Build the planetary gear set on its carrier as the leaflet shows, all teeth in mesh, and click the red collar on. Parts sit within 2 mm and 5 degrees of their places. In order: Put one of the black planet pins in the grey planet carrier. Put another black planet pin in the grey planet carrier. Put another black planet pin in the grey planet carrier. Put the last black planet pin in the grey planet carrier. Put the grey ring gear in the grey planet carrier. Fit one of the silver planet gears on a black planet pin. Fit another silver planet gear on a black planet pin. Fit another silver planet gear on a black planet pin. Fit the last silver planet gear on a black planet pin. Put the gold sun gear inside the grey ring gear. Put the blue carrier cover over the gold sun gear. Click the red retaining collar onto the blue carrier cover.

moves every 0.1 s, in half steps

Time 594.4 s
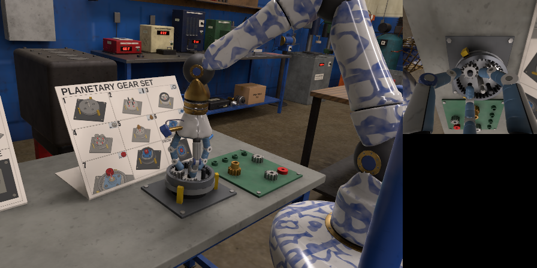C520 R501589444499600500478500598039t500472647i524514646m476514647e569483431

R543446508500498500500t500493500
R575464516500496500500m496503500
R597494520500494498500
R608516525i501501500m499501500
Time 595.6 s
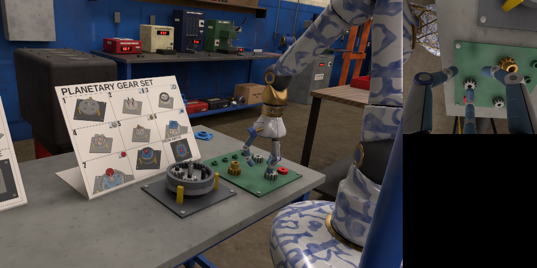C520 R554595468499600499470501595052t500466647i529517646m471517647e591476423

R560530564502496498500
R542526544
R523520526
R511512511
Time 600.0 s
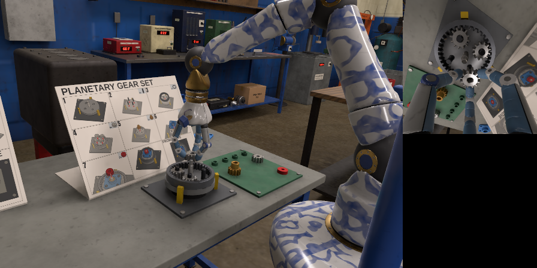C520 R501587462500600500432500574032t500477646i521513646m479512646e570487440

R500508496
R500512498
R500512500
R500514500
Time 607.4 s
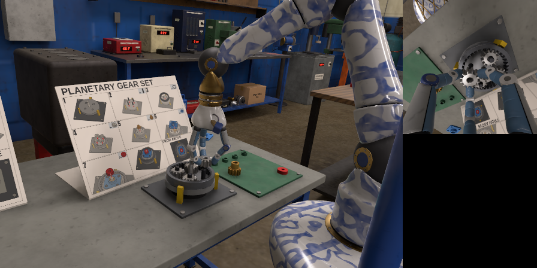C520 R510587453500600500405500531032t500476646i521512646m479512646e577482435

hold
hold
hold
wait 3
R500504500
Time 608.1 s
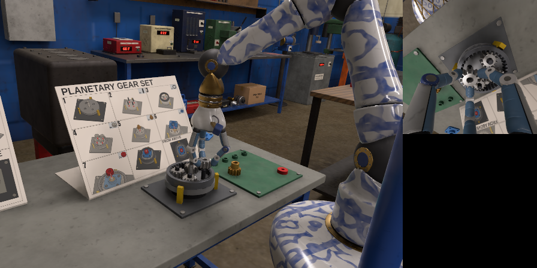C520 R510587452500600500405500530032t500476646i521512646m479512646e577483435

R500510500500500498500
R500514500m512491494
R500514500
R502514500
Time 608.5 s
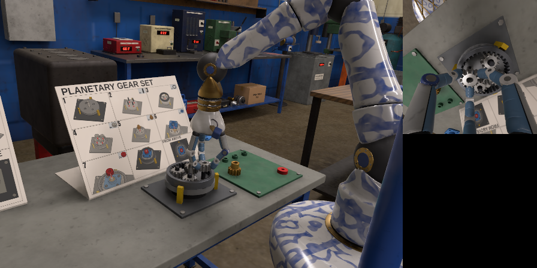C520 R510589452501600500405501530032t500476646i521512646m479512646e576484436

R502512500
R500510500
R500508500
R500506500
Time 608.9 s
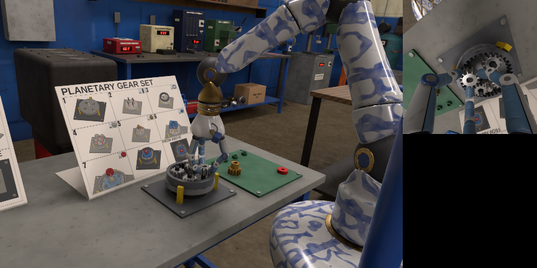C520 R510592452501600500405501530032t500476646i521512646m479512646e575484438

R500504500
hold
hold
hold
Rt500505498i494497498m507496497
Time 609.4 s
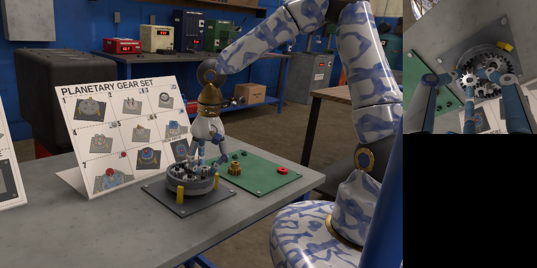C520 R510593452501600500405501530032t500476646i521512646m479512646e575485438

Rt500500499i499500500m501500500
R500496500t500499500i501500500m499500500
R500494500t500499500i501501500m499500500
R500484500t500498500i502501499m498501499
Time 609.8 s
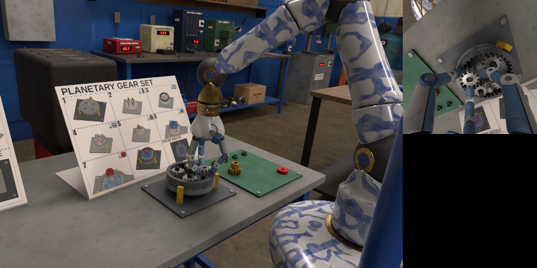C520 R510592452501600500405501530036t500474647i523513646m477513647e575484438

R504476504t500498500
R520474522500504500500t500496500i503502500m496503500
R540478544500506500500t500496500i503502501e534492497
R558492564500506500500
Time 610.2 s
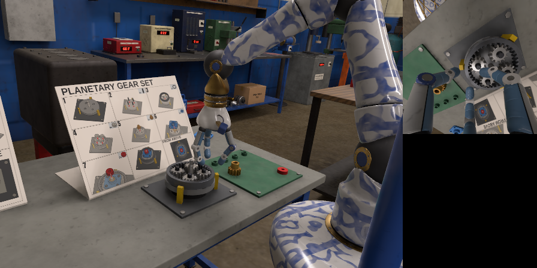C520 R515587458500600500405500533044t500470647i525515646m474515646e579483436

R567504577500504500500
R568512581500504500500i501500500
R568516581500506500500
R565524573500506500500
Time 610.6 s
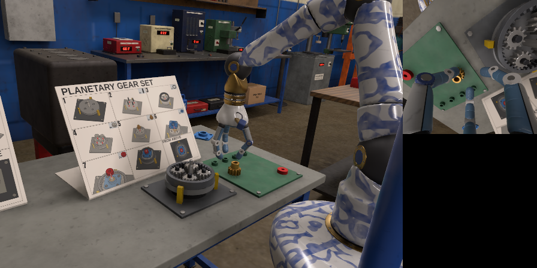C520 R529590475500600500407500536046t500469646i526515646m473515647e587483439

R554530560502506500500
R532530539
R516524520500502498500
R505514507
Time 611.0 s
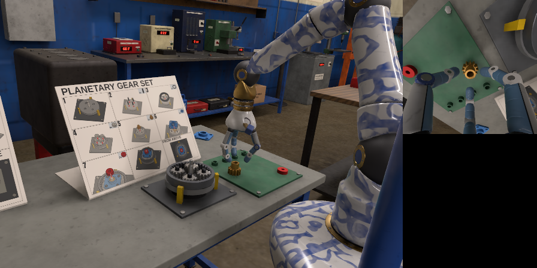C520 R536596482500600499408501538046t500469646i527515646m473516647e590486444

hold
hold
hold
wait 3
R498510500t500505500i496498500m504497500
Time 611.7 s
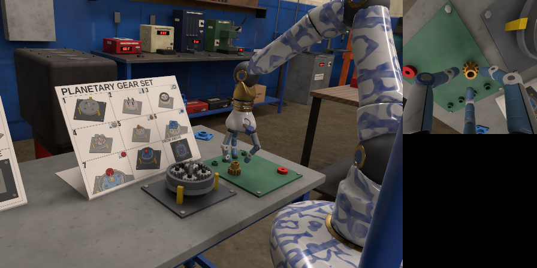C520 R536596482500600500408500538046t500469646i526515646m473515647e590486444

R496522500
R496526500t500505500i496498500m504497500
R498518500t500505500i496498500m504498500
R500510500t500505500i496498500m504498500
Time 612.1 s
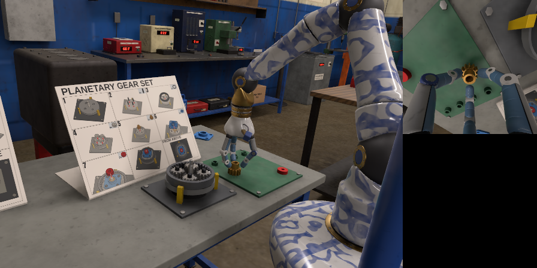C520 R535600482500600499408501538035t500475646i522513646m478512647e588488447

Rt500505500i496498500m504498500
Rt500505500i496497500m504498500
Rt500505500i496497500m504498500
Rt500499500i496497500m504498500
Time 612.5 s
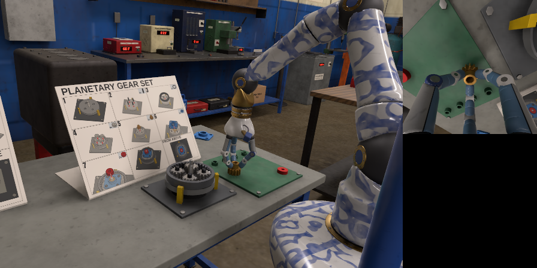C520 R535601482500600500408501538024t500481647i517510647m482510647e588488447

Rt500499500i496498500m505497500
Rt500505498i496498498m504497498
Rt500510496i490495494m510494494
Rt500514494i484491491m516491490
R500498500t500513494i484491491m517491490
R500488500e508496497
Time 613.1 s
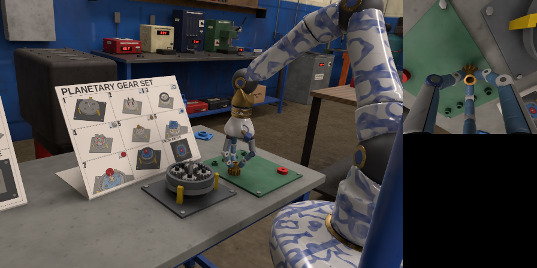C520 R535601482500600500408501538020t500483646i516509646m484509646e588488447

R498474498m516492491e511492489
R487454489e506484477
R472438475500496500500
R454432461500494500500
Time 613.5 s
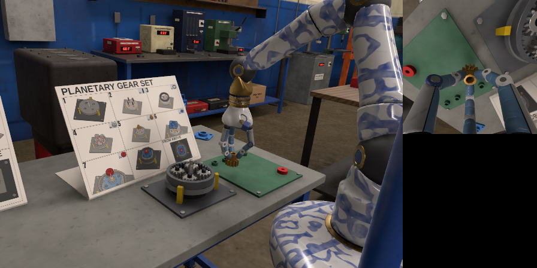C520 R531591479500600500407500537020t500483646i516509646m485509646e589485443

R441438450500494500500
R430448439500496500500
R424456434500496500500
R424460434498496500500
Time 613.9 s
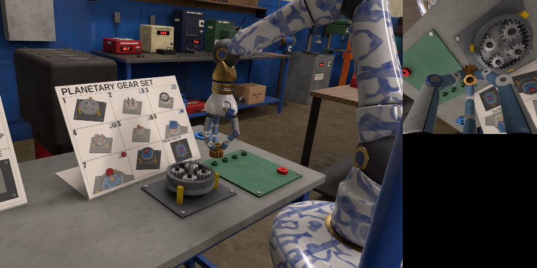C520 R517580466501600501406500534020t500483646i516509646m485509646e584482436

R426464434498496502500
R430472439500496502500
R439482446500496500500i484493491e467508505
R456494461498496500500
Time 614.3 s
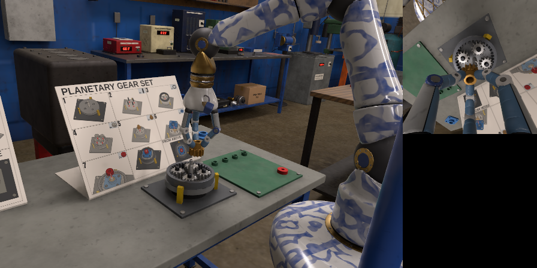C520 R503576454501600500405501531020t500483646i516509646m485509646e576483435

R476506479
R491506491
hold
hold
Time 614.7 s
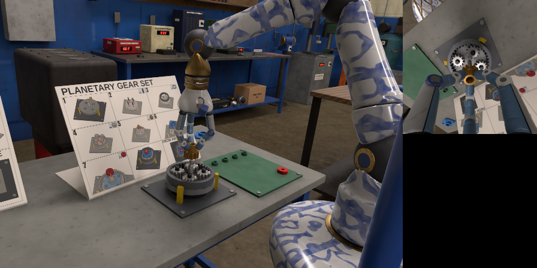C520 R501577453500600500405500530020t500483646i515509646m485509646e574484436

hold
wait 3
R500506500500498498500
R500514500
R500520500
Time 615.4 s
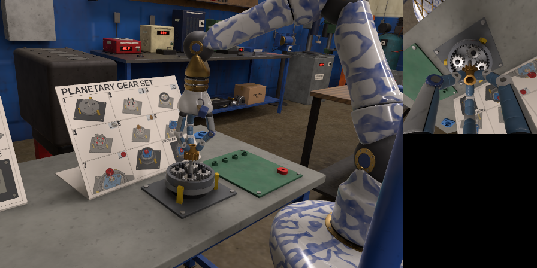C520 R501578453501600500404501530020t500483646i515509646m485509646e574484437

R502520500
R502520500t500513494m516493492
R500518500
R500520500
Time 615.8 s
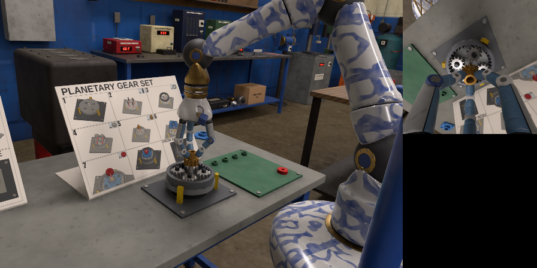C520 R501583453501600500404501530020t500483646i516510646m485510646e572486438

R500522500
R500520500
R500514500
R500512500
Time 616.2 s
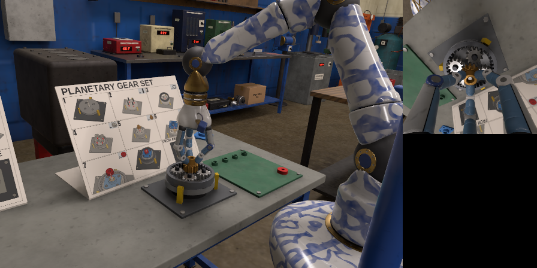C520 R501587453501600500404501529020t500483646i516510646m485510646e571487440

R500514500
R500516500
R500516500
R500516500
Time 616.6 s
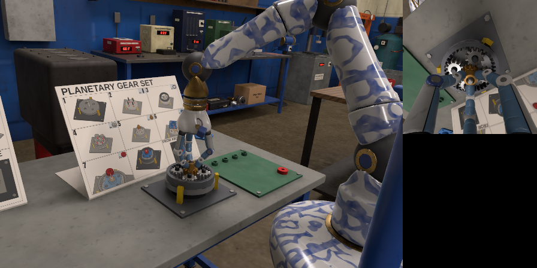C520 R501590453501600500404501529020t500483646i516510646m485510646e570488441

R500514500
R500508500
Ri483493491
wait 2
Rt500506497i492496496m508496496
Rt500499500i500499500m501500500
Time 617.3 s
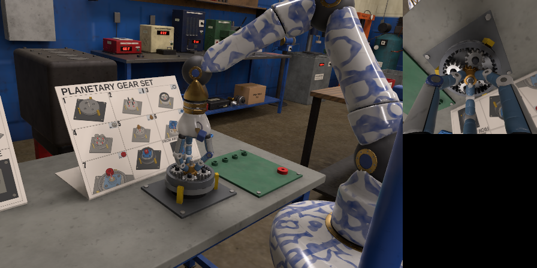C520 R501592453501600500404501529020t500483646i516510646m484510646e569488441

R500498500i501500500m499500500
R500494500t500499500i501501500m499501500
R500484500t500498500i501501500m499501500
R500468500502500500500t500498500i502501500m498501500
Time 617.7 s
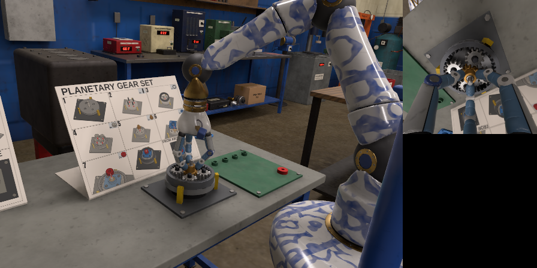C520 R501590453501600500404501529025t500480646i518511646m483511647e570488441

R504442504504498500500t500497500i502501500m498501500
R507420515508496503500t500497500m497501500
R518414536514496505500t500497500i501500500e542470464
R530426561518496506500i501500500e546474466
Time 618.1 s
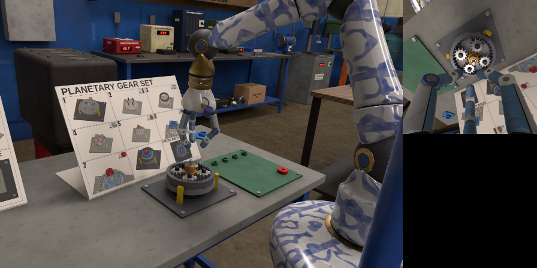C520 R503574458498600507404496527031t500477646i519512646m480512647e576482434

R542456587518494506500i501500500m499500500
R548488599518494506500
R550512604518494506500
R550522604518496506500
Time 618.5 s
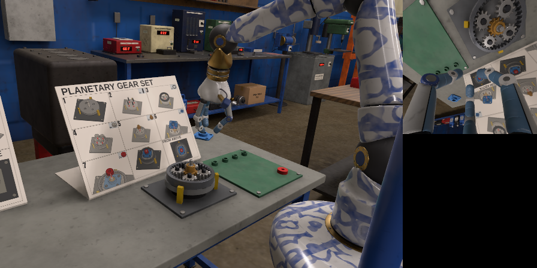C520 R513572478493598519403489522032t500476646i520512646m479512647e583480432

R546526603518496506500
R542528605518494506500
R537528608519494506500
R529528609519494506500
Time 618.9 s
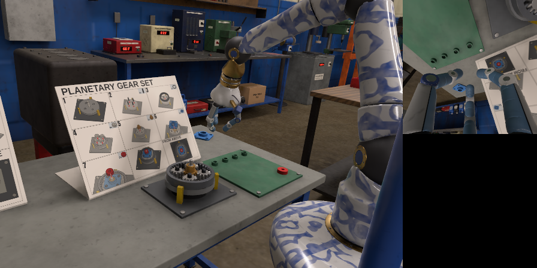C520 R521578500488595530403483516032t500476646i520512646m479512647e587482437

R519528610519494508500
R511530614521494508500
R501530613521496508500e498540558
R491530614519496508500
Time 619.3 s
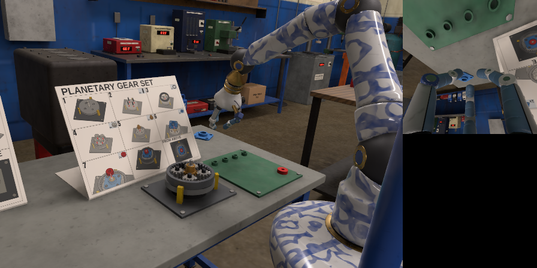C520 R523583524482589541403476510032t500476646i520512646m479512647e588489448

R483530613519496508500
R475528610519494506500
R467528607518494506500
R463528609516496506500
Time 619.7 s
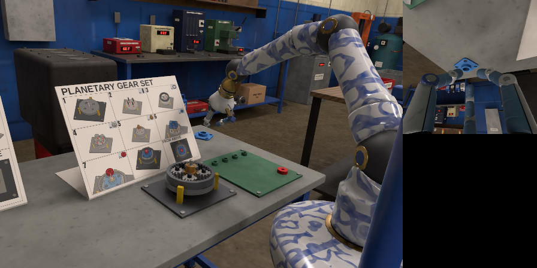C520 R518589547477584550404472503032t500476646i520512646m479512647e584502461

R461528609516496506500
R461530607514498505500
R464530599512498505500
R467532587512498505500
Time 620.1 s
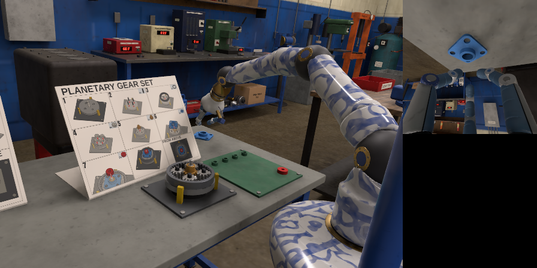C520 R510595569474579555405469499032t500476646i520512646m479512647e577521472

R476528560512498505500
R484522535510498505500
R490512515
R495506506504500500500
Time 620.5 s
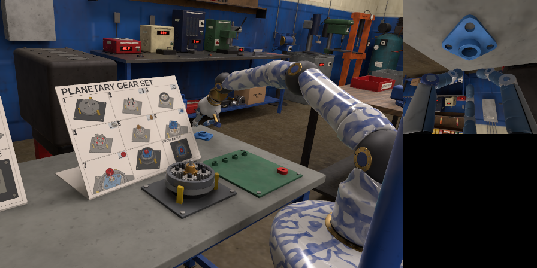C520 R508599576471576558406467496032t500476646i520512646m479512647e573532475

hold
hold
hold
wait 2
R500512500
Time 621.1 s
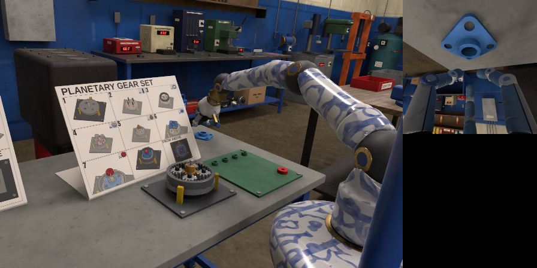C520 R508599576472576559405468496032t500476646i520512646m479512647e572532475

R500524498
R503532494
R507530487
R510522477
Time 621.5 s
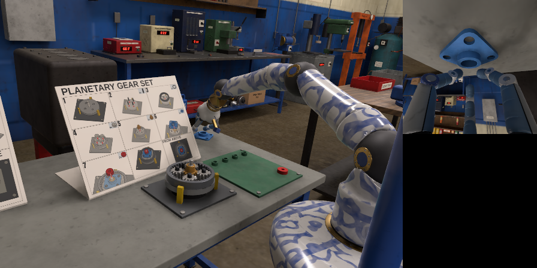C520 R508604575472576559405468496032t500476646i520512646m479512647e572532475

R515508469e521464492
R521500456
R526498444
R531500435
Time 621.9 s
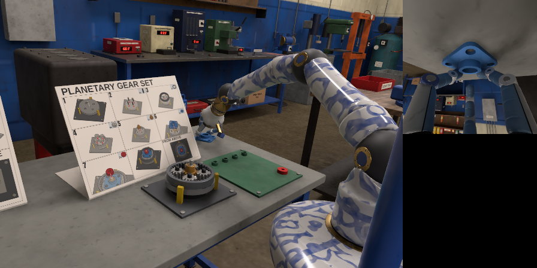C520 R512605566471575559406467496032t500476646i520512646m479512647e576522472

R535500429
R536502425
R534504425
R531504431
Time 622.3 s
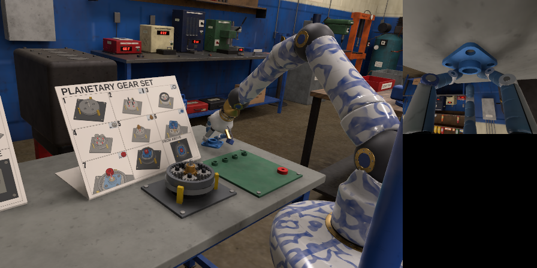C520 R520606551471575559406467496032t500476646i520512646m479512647e570506461

R526502442
R520500458i501499500
R515500471
hold
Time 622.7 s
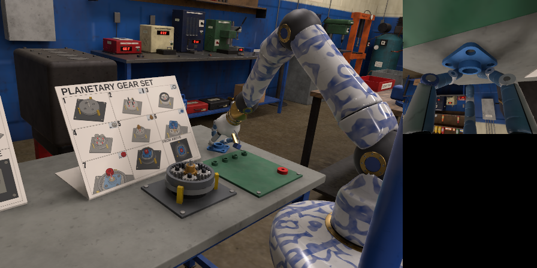C520 R524606542471576559406467496032t500476646i521512646m479512647e557501449

hold
R500500500
hold
Rt500497500i502502500m497501500
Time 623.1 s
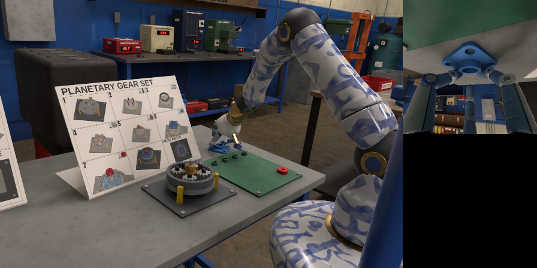C520 R524606541472576559406467496032t500476646i521512647m479512647e557500449

R495498506t500491500i507505500m492504500
R493492511t500491500i508505500m492504500
R495480510
R500478504t500497500m497502500
